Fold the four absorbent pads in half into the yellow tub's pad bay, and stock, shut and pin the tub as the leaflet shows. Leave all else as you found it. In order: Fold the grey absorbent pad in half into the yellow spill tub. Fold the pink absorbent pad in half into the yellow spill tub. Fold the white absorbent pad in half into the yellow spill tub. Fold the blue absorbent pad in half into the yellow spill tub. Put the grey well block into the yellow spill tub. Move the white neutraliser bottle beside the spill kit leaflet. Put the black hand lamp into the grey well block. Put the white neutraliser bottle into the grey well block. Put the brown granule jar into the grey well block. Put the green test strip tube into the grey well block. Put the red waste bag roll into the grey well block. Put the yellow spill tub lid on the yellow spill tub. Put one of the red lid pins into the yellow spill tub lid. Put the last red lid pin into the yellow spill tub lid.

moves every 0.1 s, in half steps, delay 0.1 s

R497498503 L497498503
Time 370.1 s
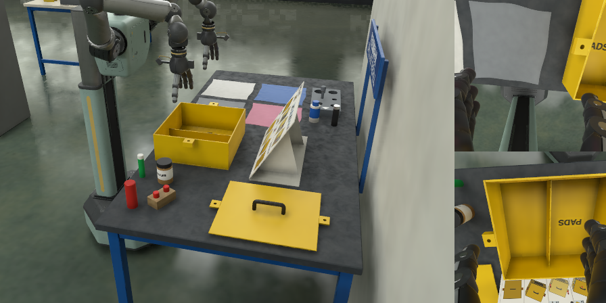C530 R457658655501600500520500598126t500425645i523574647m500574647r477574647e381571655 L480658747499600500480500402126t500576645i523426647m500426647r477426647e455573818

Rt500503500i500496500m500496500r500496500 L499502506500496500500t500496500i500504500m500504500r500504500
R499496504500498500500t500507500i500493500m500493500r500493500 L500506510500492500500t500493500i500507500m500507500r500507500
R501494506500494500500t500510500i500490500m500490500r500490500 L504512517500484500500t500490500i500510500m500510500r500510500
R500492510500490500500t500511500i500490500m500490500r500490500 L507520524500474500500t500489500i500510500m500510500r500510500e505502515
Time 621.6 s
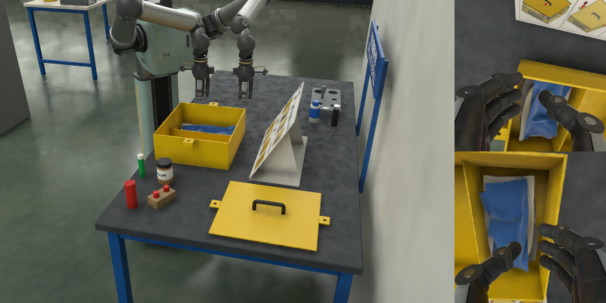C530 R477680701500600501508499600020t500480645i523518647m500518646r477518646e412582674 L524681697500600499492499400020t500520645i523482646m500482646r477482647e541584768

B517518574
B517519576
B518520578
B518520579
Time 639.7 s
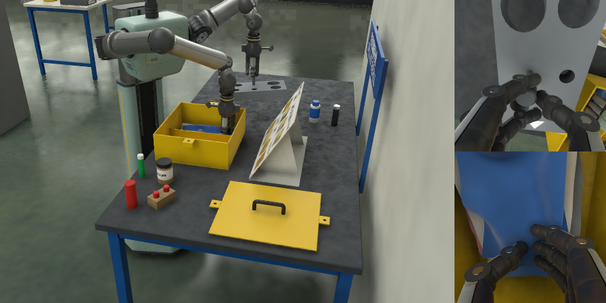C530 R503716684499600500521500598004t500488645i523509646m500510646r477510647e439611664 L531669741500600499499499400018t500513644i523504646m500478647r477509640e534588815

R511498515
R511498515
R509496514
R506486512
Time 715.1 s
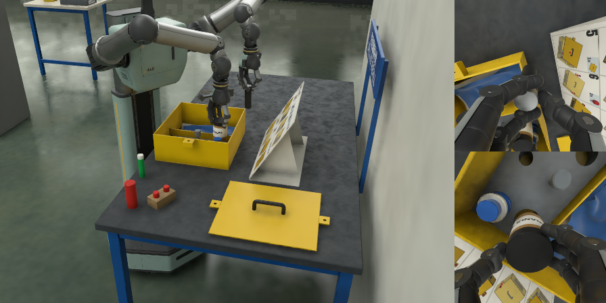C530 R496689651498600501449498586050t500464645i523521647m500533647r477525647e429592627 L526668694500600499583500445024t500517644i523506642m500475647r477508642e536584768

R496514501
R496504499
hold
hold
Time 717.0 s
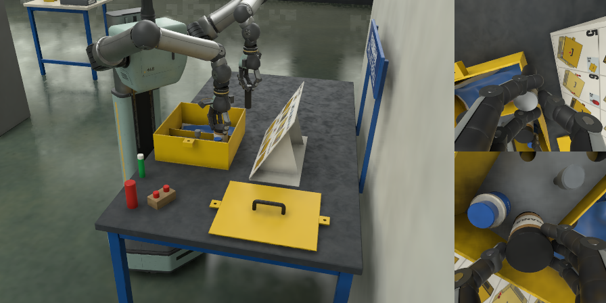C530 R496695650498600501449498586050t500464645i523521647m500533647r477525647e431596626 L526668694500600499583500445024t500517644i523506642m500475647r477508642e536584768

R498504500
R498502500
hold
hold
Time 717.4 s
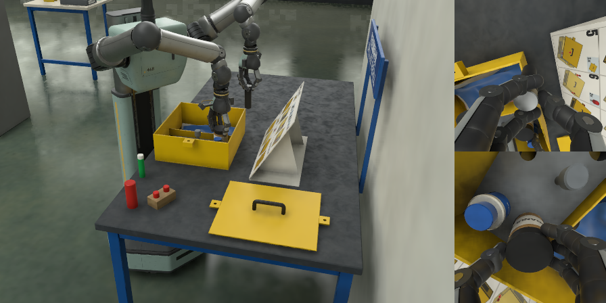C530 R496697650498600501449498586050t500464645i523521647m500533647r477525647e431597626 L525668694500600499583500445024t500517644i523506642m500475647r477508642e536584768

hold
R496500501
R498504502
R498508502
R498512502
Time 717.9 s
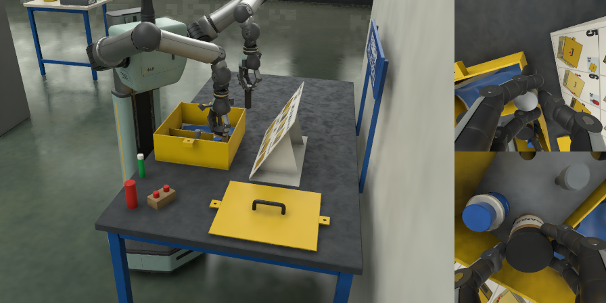C530 R496698650499600501449498586050t500464645i523521647m500533647r477525647e431597626 L525668694500600499583500445024t500517644i523506642m500475647r477508642e536584768

R496516501
R496516499
R496514499
R498512502
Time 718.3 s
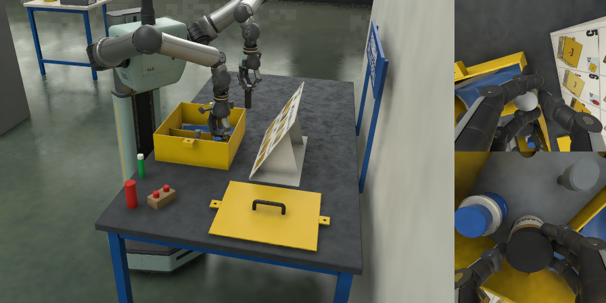C530 R496702650499600501449498586050t500464645i523521647m500533647r477525647e432599626 L526668694500600499583500445024t500517644i523506642m500475647r477508642e536584768

R498510502
R496508501
R496504499r500484494e503500503
Re503498505
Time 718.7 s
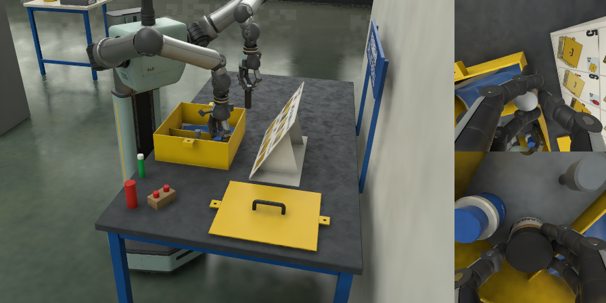C530 R496704650498600501449498586050t500464645i523521647m500533647r477525647e433601625 L526668694500600499583500445024t500517644i523506642m500475647r477508642e536584768

R498500502
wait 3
R498500502t500514497i500493498m500492499r500492498
Rt500499500i500499500m500499500r500499500
Ri500501500m500501500r500501500
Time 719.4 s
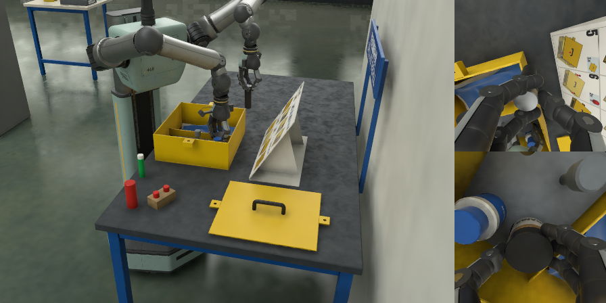C530 R496704650499600501449499586053t500462645i523522647m500533647r477526646e433601626 L525668694500600499583500445024t500517644i523506642m500475647r477508642e536584768

hold
Rt500501500i500501500m500501500r500501500
Rt500499500i500501500m500501500r500501500
Rt500496500i500506500m500505500r500506500
Rt500493500i500513500m500508500r500513500
Ri500516499m500506500
Rt500497500m500502500r500507500
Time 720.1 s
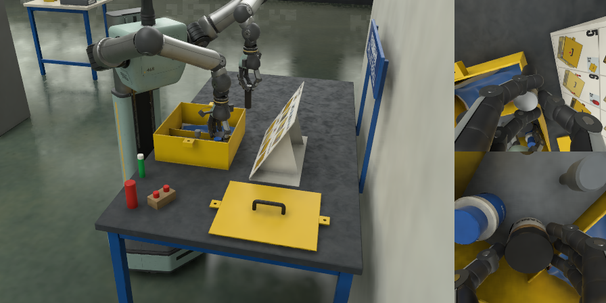C530 R496705650499600501449498586064t500458645i523531647m500539647r477535646e433601626 L526668694500600499583500445024t500517644i523506642m500475647r477508642e536584768

Rt500501500i500506500m500499500
Ri500501500m500498500
Rt500503500
Rt500503500
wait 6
R498496502
R498490502
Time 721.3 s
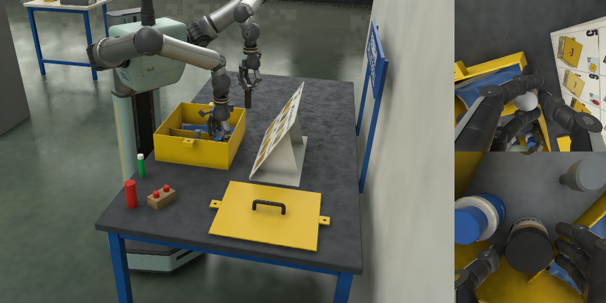C530 R496705650499600501449498586062t500459645i523539646m500539647r477539646e433601626 L526668694500600499583500445024t500517644i523506642m500475647r477508642e536584768

R496480499
R496470499
R498462500
R498458500
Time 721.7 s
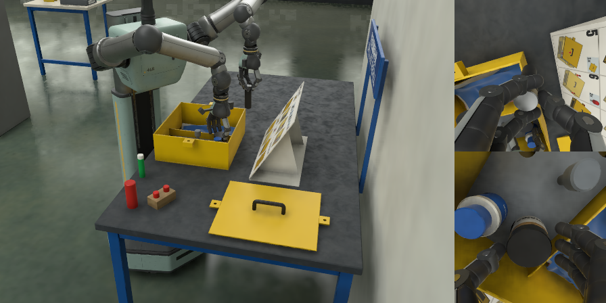C530 R496701650499600501449498586062t500459645i523539646m500539647r477539646e432599626 L526668694500600499583500445024t500517644i523506642m500475647r477508642e536584768

R498458500
R498460500
R496468499
R496478499
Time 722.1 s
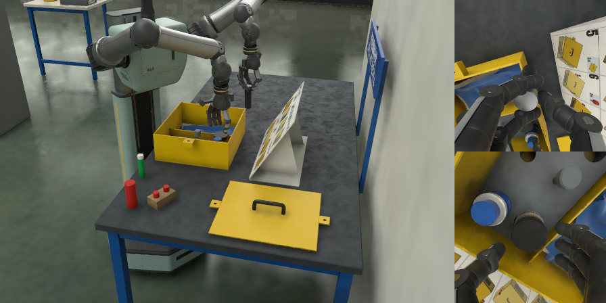C530 R496692650499600501449498586062t500459645i523539646m500539647r477539646e430594627 L525668694500600499583500445024t500517644i523506642m500475647r477508642e536584768

R498486500
R498494502
hold
hold
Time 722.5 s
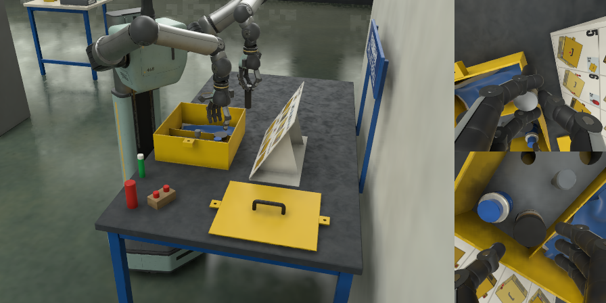C530 R496689650499600501449498586062t500459645i523539646m500539647r477539646e429592627 L526668694500600499583500445024t500517644i523506642m500475647r477508642e536584768

hold
R487494495t500503500i500497500m500496500r500497500
R476488486500496500500t500507500i500495500m500495500r500495500
R461480475500492498500t500505500i500495500m500495500e462480479
R442476464500490498500t500505500i500495500m500495500r500495500
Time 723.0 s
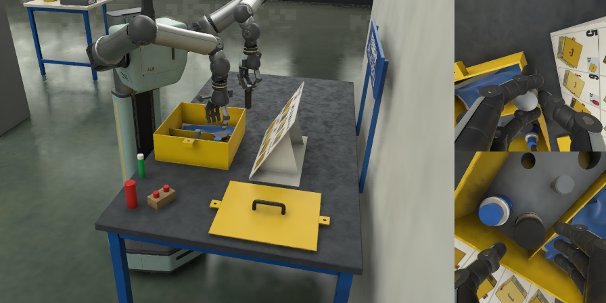C530 R494688649499600501448498585057t500461645i523537646m500536647r477537646e427591626 L526668694500600499583500445024t500517644i523506642m500475647r477508642e536584768

R424480454500486498500t500505500i500495500m500495500r500495500
R415490448500484500500t500505500i500495500m500495500r500495500
R412496447500482500500i500498500m500498500r500499500
R410498447500482500500t500511498i500495499m500494499r500495499e415490466
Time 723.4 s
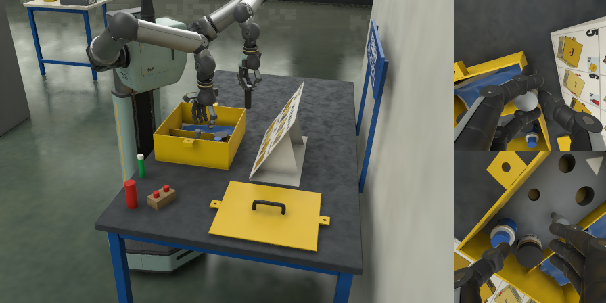C530 R480685640500600501440499580046t500467645i523531647m500531647r477531646e412587618 L525668694500600499583500445024t500517644i523506642m500475647r477508642e536584768

R410498447500482500500t500501500i500499500m500499500r500499500
R410496447500482500500t500506499i500496500m500496500r500496500
R410498447500482502500t500497501i500501501m500501501r500500501
R410498447500482502500m500501500
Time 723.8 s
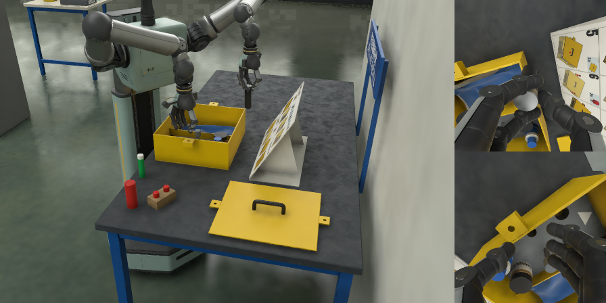C530 R461684628500600501429500571038t500472644i523528646m500528647r477529646e392586610 L525668694500600499583500445024t500517644i523506642m500475647r477508642e536584768

R411498449500482500500i500501500r500501500e410504488
R410498447500482500500e407506493
R412498447500482500500e411512496
R415502450500484502500e418520498
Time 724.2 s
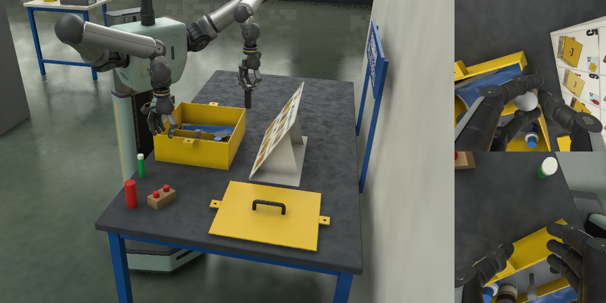C530 R442684616500600501420500560041t500470645i523529647m500529647r477529647e371587607 L525668694500600499583500445024t500517644i523506642m500475647r477508642e536584768

R427512459500486502500e433522499
R442522466500490502500
R462528477
R474530486
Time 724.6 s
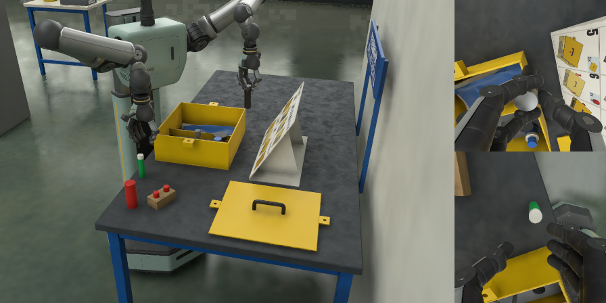C530 R426687606500600501414499552041t500470645i523529647m500529647r477529646e355592607 L525668694500600499583500445024t500517644i523506642m500475647r477508642e536584768

R485524493
R492514498
R496506501
R498500502
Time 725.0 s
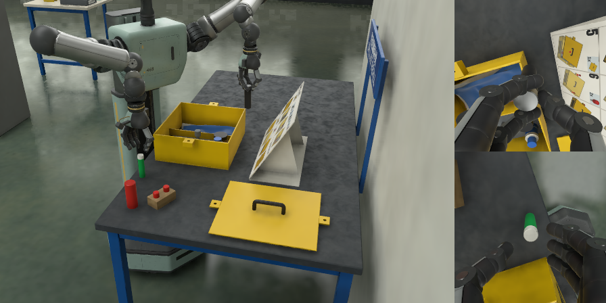C530 R422692604499600501414499551041t500470645i523529647m500529647r477529646e353596606 L525668694500600499583500445024t500517644i523506642m500475647r477508642e536584768

hold
hold
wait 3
R501498504
hold
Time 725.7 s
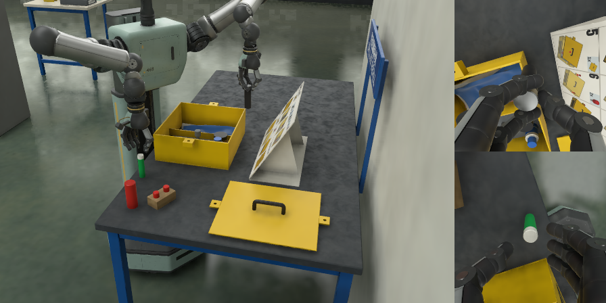C530 R422693604499600501414499552041t500470645i523529647m500529647r477529646e353596606 L525668694500600499583500445024t500517644i523506642m500475647r477508642e536584768

hold
hold
R498502502t500501500
R498506502t500505499i500498500m500498500r500498500
R498512502t500502500i500499500r500499500
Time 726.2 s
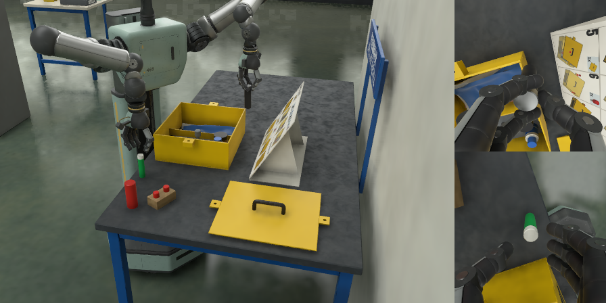C530 R422693604499600501414499552041t500470645i523529647m500529647r477529646e353596606 L525668694500600499583500445024t500517644i523506642m500475647r477508642e536584768

R498516500t500503499i500498500r500499500
R498520500t500508498i500496499m500496499r500496499
R498520502t500501500i500499500m500499500r500499500
R498520502t500499500r500499500e500522490
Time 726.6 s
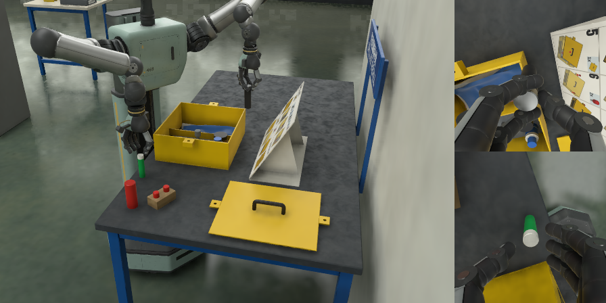C530 R422696604499600501414499551035t500474644i523527646m500527646r477527646e354598605 L525668694500600499583500445024t500517644i523506642m500475647r477508642e536584768

R498520502t500496501e499528487
R498520502e502520490
R498518500e501508494
R498514502
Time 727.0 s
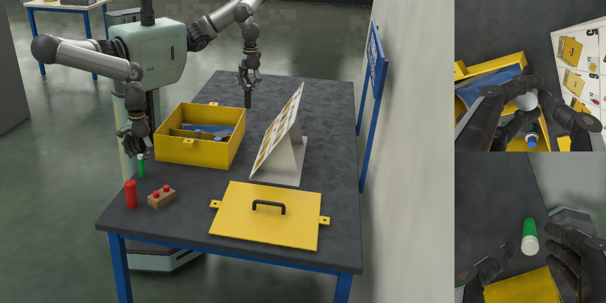C530 R422701604499600501414499552035t500473645i523526646m500526647r477526646e354602603 L525668694500600499583500445024t500517644i523506642m500475647r477508642e536584768

R498508502
hold
hold
hold
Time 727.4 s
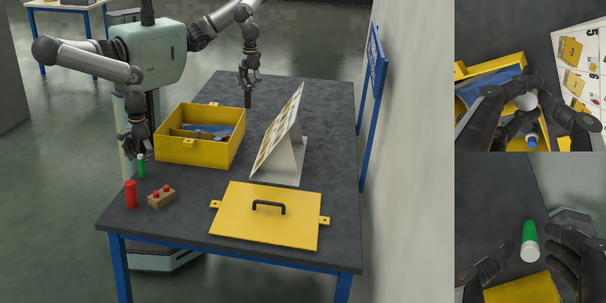C530 R421703604499600501414499552036t500472645i523526646m500526647r477526646e354603603 L525668694500600499583500445024t500517644i523506642m500475647r477508642e536584768

Rt500509501m500495501
Rm500489497
Rt500510500m500489497
Rt500510499m500489496
Rt500510499m500491497
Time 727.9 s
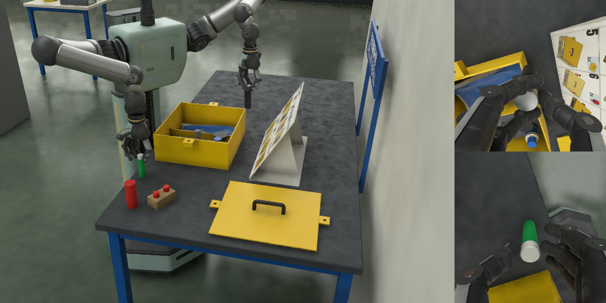C530 R421703604499600501414499552021t500479646i523526646m500518645r477526646e354603603 L525668694500600499583500445024t500517644i523506642m500475647r477508642e536584768

Rt500512498m500490496
Rt500512498
Rt500514497
Rt500515495
